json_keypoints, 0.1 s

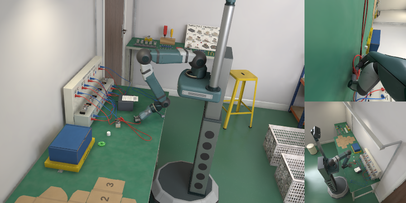R 409 120 806, 72 -28 -63, 37 93 0, 2, tips 18 32 106, 19 54 108, 7 45 63. Base. Camera 31 1718 1824, 15 -87 -47, -97 -21 8
{"arm": {"points": [321.8, 154.0, 881.3, 404.4, 109.5, 805.6, 412.6, 130.4, 805.7], "thumb": [18.0, 32.2, 106.0], "index": [18.7, 54.1, 108.4], "middle": [6.8, 45.2, 63.0]}, "base": [0.0, 0.0, 0.000]}

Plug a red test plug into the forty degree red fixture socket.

{"arm": {"points": [321.5, 153.2, 896.2, 404.4, 109.5, 820.5, 412.0, 128.7, 820.6], "thumb": [17.0, 31.2, 105.0], "index": [19.7, 50.0, 106.3], "middle": [6.8, 44.2, 65.0]}, "base": [-0.1, 0.0, 0.000]}
